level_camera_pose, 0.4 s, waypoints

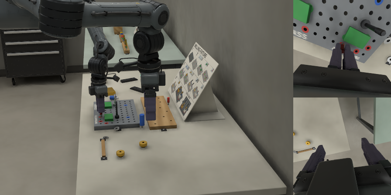R 0 486 1180, 0 100 0, 4 0 -100, 94. L -223 735 1796, 0 100 0, 38 0 -93, 10. Base. Camera 793, -1 35 93, 100 2 0
R500621545500600500504500400094 L444684699500600500538500407010 B500500500

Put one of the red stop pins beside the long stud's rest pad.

L443684699500600500538500407000
